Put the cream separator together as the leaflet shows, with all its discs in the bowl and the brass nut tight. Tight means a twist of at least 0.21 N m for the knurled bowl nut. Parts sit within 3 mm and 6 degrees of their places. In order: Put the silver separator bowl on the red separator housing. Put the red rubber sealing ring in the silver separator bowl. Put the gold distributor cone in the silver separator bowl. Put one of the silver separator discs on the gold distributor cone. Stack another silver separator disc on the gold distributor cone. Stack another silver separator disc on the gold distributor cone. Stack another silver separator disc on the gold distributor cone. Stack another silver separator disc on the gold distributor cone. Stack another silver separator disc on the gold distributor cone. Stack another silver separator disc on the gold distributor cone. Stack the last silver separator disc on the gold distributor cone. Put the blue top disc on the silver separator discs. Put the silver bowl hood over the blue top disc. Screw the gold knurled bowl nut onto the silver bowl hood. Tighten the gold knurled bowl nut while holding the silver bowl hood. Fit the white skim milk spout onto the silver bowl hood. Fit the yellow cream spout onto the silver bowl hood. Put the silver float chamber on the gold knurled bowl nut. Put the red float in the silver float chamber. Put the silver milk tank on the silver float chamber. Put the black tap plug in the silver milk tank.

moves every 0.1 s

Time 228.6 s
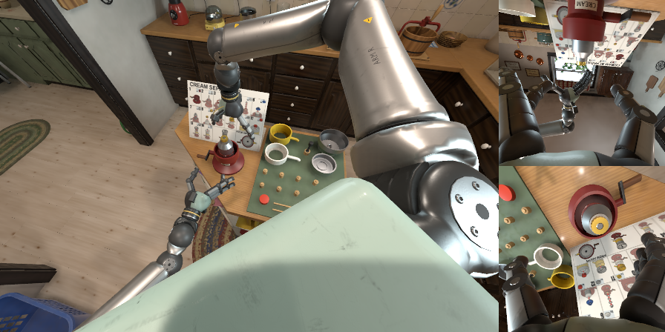C557 R487625376500600500416501554126t500409635i523588638m500587639r477589637e550527348 L461642330525500597403500525093t500556645i523401632m500446646r477401633e400621202 E471557

R538506503500482500500t500511507i500495503m500495503r500493504
R537506503500482500500t500506503i500494503m500495503r500493504
R536507502500482500500t500505503i500495503r500494504e528498496
R536511502500482500500e525500496
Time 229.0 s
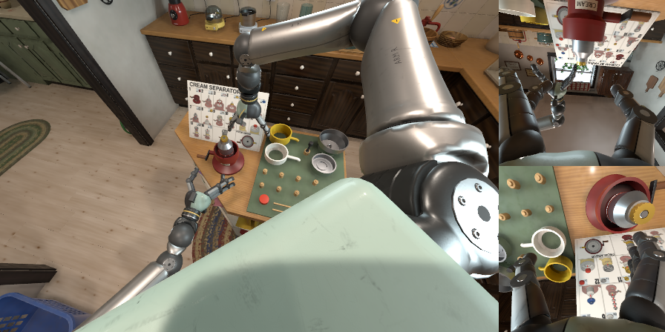C557 R503628378500600500404500530126t500419641i523580643m500580643r477582642e564527347 L461642330525500597403500525093t500556645i523401632m500446646r477401633e399621202 E471557

R535517502500482500500t500497499i500501500m500501500r500501500e525511498
R536527502500482500500t500504502i500497501m500496502r500497501e525521499
R536535503500482500500t500501500i500499500m500499500r500498501e526526498
R537538503500483500500t500504502i500498501m500498501r500497501e524528497
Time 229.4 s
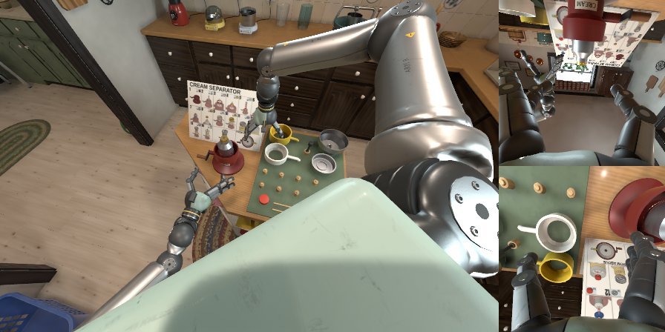C557 R519639379500600500400500502126t500420642i523578644m500578644r477579643e576534346 L461642330525500597403500525093t500556645i523401632m500446646r477401633e399621202 E471557

R536537502500484500500t500507503i500496502m500497501r500496502e522529496
R535535502501485500500t500511504i500494502m500495502r500494502e519524495
R530530502501488500500t500498499i500502499m500501499r500501500
R522523500500492500500m500503499
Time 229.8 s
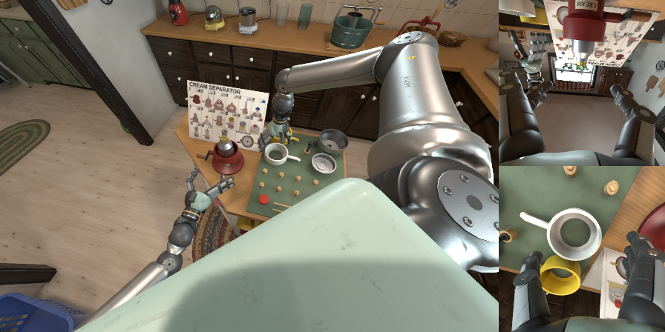C557 R534655381500600500402500480126t500427645i523574646m500575645r477575645e584544343 L461642330525500597403500525093t500556645i523401632m500446646r477401633e399621202 E471557

R512513500500495500500e505509499
R505504499501498500500e503507498
Le498499504
R499498499
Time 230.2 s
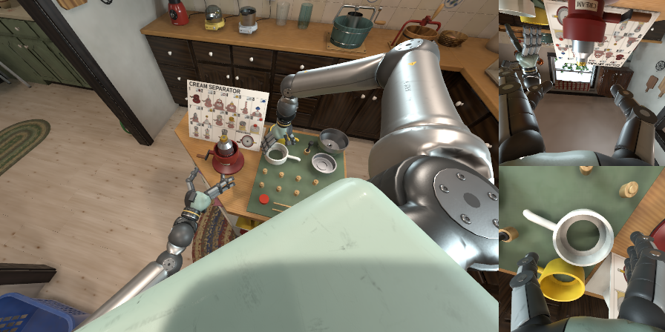C557 R537658381500600500403500476126t500421643i523578644m500578644r477578644e586546342 L461641330525500597403500525093t500556645i523401632m500446646r477401633e399621202 E471557

hold
hold
hold
hold
R498498498
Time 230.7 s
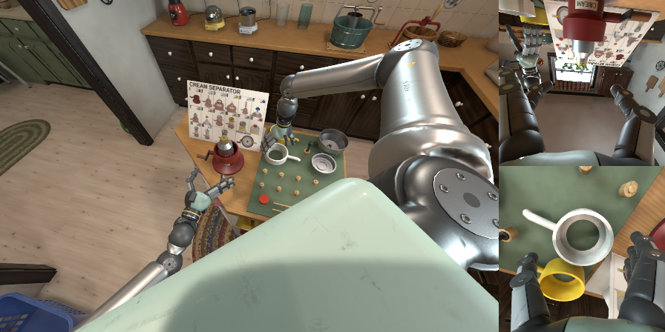C557 R537659381500600500403500476126t500420642i523578644m500578644r477578644e586546343 L461642330525500597403500525093t500556645i523401632m500446646r477401633e399621202 E471557

hold
hold
hold
R500507499
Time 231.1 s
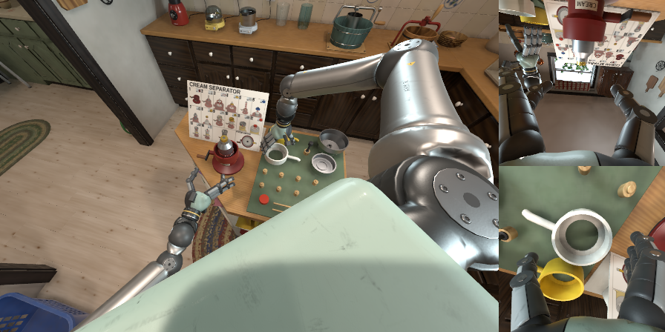C557 R537659381500600500403500476126t500420642i523578644m500578644r477578644e586546343 L461642330525500597403500525093t500556645i523401632m500446646r477401633e399621202 E471557

R500516499
R500522499
R500524500
R500522499
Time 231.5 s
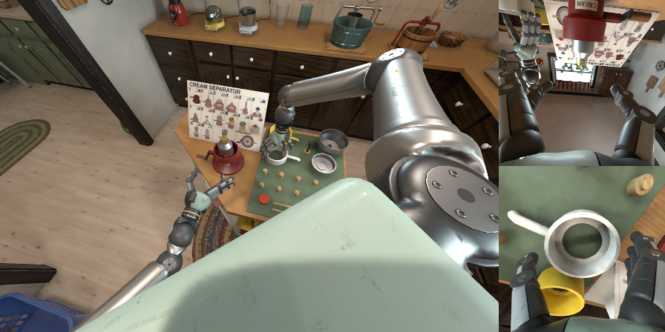C557 R537669381500600500403500476126t500420642i523578644m500578644r477578644e583551344 L461642330525500597403500525093t500556645i523401632m500446646r477401633e399621202 E471557

R500516498
R500508498
hold
R499499499
hold
Rt500503502i500500501m500499501r500498501
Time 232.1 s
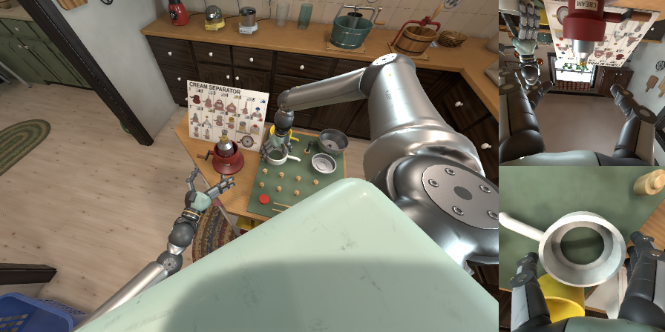C557 R537673381500600500403500476126t500420642i523578644m500578644r477578644e582554344 L461642330525500597403500525093t500556645i523401632m500446646r477401633e399621202 E471557

Rt500507502i500496502m500495502r500494502
Rt500510502i500492502m500492502r500491502
Rt500510502i500489502m500489502r500489502
Rt500505501i500490501m500490501r500490501
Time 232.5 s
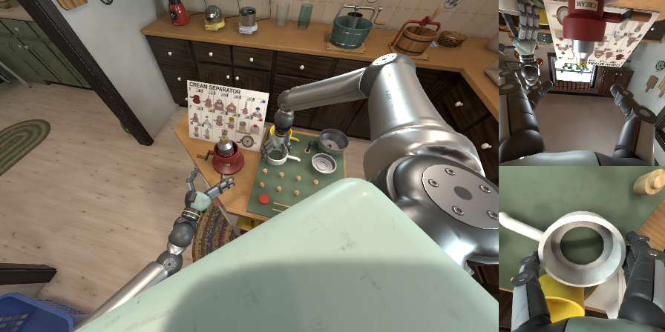C557 R537673381500600500403500476123t500430645i523571646m500570647r477569647e582554344 L461642330525500597403500525093t500556645i523401632m500446646r477401633e399621202 E471557

Rt500503500i500491500m500490500r500490500
Rt500505500i500495500m500501500r500496500
Rt500498500i500495500r500496500
Rt500501501i500498500m500496501r500498500
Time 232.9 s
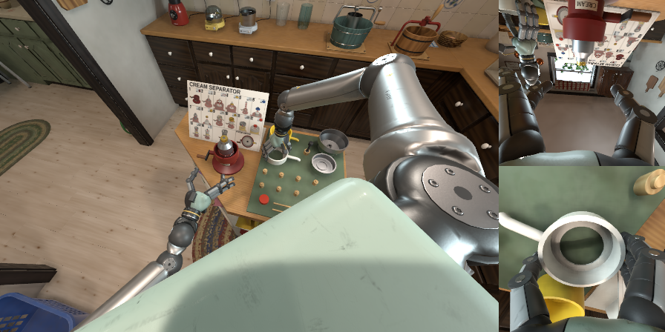C557 R537673381500600500403500476120t500430645i523562647m500567647r477561647e582554344 L461642330525500597403500525093t500556645i523401632m500446646r477401633e399621202 E471557

Rt500511503i500494501m500490501r500493501
Rt500523505i500491502m500486502r500490502
Rt500525505i500489502m500486502r500488502
Rt500525503i500487501m500484501r500486501
Rm500483502
R500497498t500523503r500485501
R500494497
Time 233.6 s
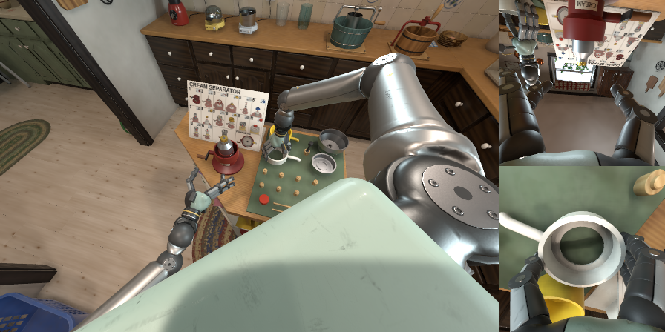C557 R537672381500600500403500476114t500434645i523561646m500565646r477561647e582553344 L461642330525500597403500525093t500556645i523401632m500446646r477401633e399621202 E471557

R499491496
R499488496
R499484497
R498479498
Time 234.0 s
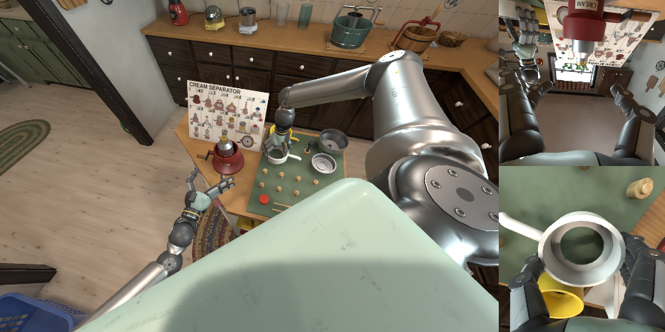C557 R537668380500600500403500476114t500433645i523561646m500565646r477561647e584551343 L461642330525500597403500525093t500556645i523401632m500446646r477401633e399621202 E471557

R493471498
R485465497e496483501
R475462497
R467461496
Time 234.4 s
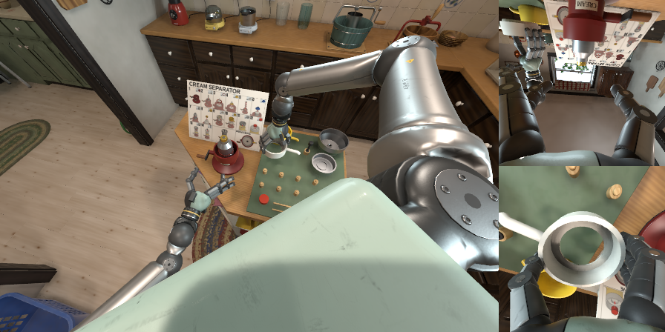C557 R530654379500600500403500477114t500433645i523561646m500565646r477560647e583544344 L461641330525500597403500525093t500556645i523401632m500446646r477401633e398620202 E471557

R463462496
R463463496
R464462496
R465462495e471482506
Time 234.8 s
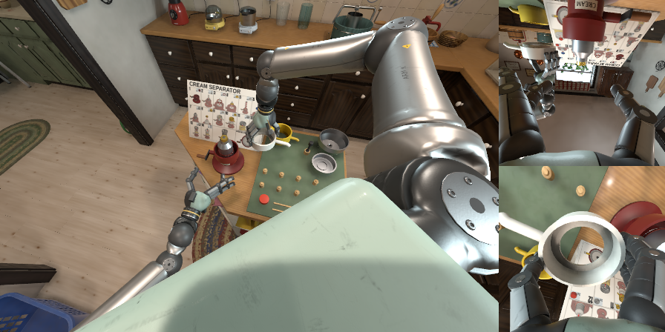C557 R515637378500600500403500476114t500433645i523561646m500565646r477560647e575538346 L461641330525500597403500525093t500556645i523401632m500446646r477401633e399620202 E471557

R464463495e468475504
R462465495e465472502
R458475495
R453485495
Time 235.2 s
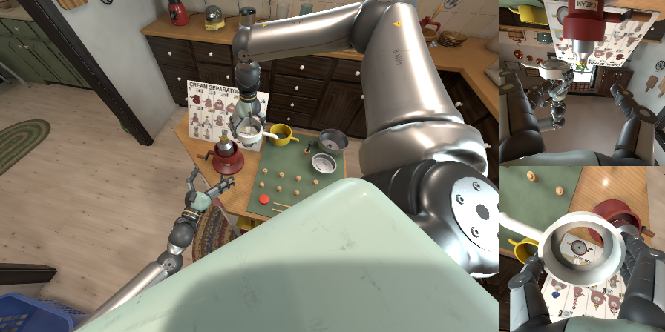C557 R498624377500600500403500476114t500433645i523561646m500565646r477560647e561528348 L461642330525500597403500525093t500556645i523401632m500446646r477401633e399621202 E471557

R450494495
R450500495
R459510495
R471518496
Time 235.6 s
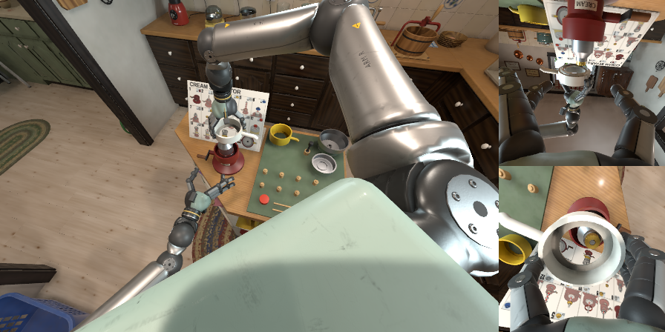C557 R477625375500600500403500476114t500433645i523561646m500565646r477560647e542530348 L461642330525500597403500525093t500556645i523401632m500446646r477401633e399621202 E471557

R486521497e480512500
R497519498e490508500
R501510499e495505500
hold
